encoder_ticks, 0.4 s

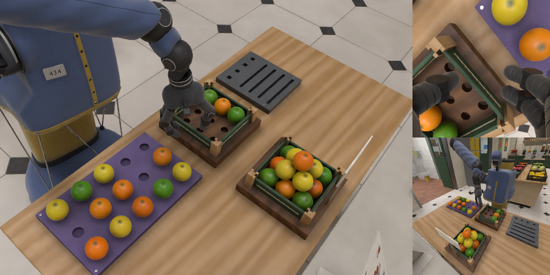R joints 142 11 -116 116 -46 32 -34, 596 134 105, 9 13 -99, -58 -80 -16, 56, tips 0 -40 176, 15 39 178, -15 39 178. Torso joints 390. Base. Camera 1122 -370 945, -43 47 -77, 67 74 8
3669,2171,724,3366,1523,2416,1664,56,0,-40,176,15,39,178,-15,39,178,390,0,0,2048

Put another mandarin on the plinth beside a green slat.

3677,2199,677,3391,1464,2477,1724,56,0,-40,176,15,39,178,-15,39,178,391,0,0,2048
